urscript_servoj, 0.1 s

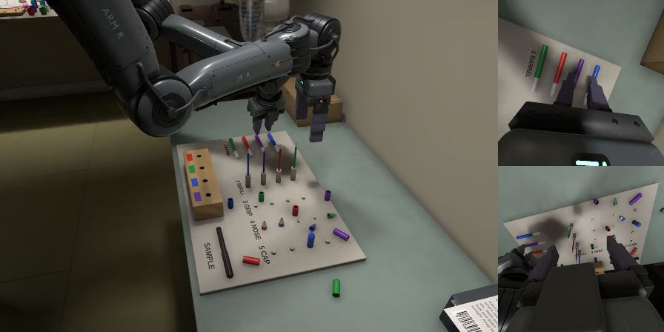R joints 12 -6 -25 87 -2 -100 28, 462 -38 983, 0 0 -100, 0 -100 0, 94. L joints 11 13 -40 77 -12 -92 -30, 406 180 857, -1 38 -93, 98 20 7, 27. Torso joints 638. Base. Camera 176 -724 1409, 17 78 -60, 98 -20 0
servoj([0.2107, -0.1065, -0.4387, 1.5144, -0.0349, -1.7502, 0.4850]) # right
rq_move(0) # right
servoj([0.1946, 0.2246, -0.6919, 1.3487, -0.2014, -1.6075, -0.5171]) # left
rq_move(181) # left
set_torso([0.638])
set_base([0.000, 0.000, 0.0000])

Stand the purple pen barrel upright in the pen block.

servoj([0.2106, -0.1077, -0.4381, 1.5136, -0.0349, -1.7497, 0.4845]) # right
servoj([0.2426, 0.1952, -0.7646, 1.2334, -0.2519, -1.5644, -0.5713]) # left
set_base([0.000, 0.000, 0.0005])
